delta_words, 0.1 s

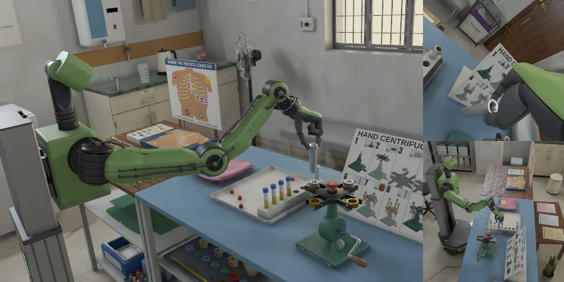R 278 510 1317, 15 96 -25, 88 -1 48, 13, tips 15 28 124, 15 66 125, 6 45 63, -10 42 56. Base. Camera 791, -3 33 94, 100 10 0

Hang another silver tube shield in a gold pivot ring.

R left 6 up 28 near 60 tipaway 1 cw 7 tipright 2 close 13t501509497i501490498m500500500r500500499 B500500500
